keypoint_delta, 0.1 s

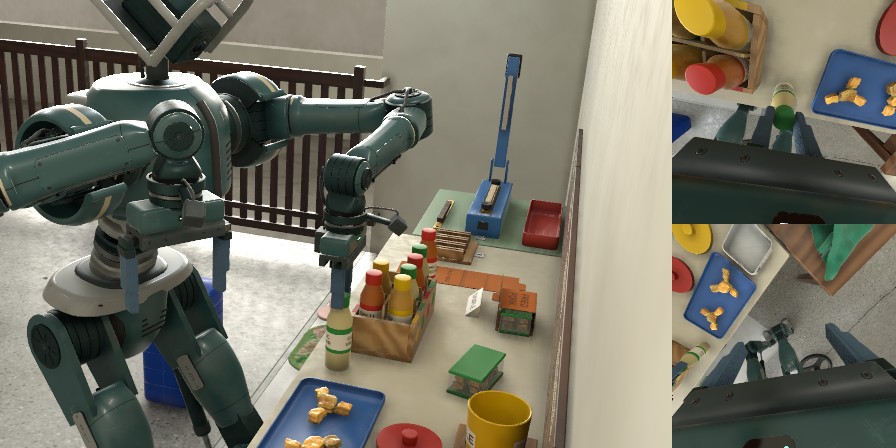R -179 444 931, -1 100 0, -80 -1 -60, 110. L 36 573 1209, 0 100 0, -30 0 -96, 27. Base. Camera 703, 2 35 94, 100 -5 0

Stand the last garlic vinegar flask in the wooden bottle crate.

R500500500 L500468500502501504499501495
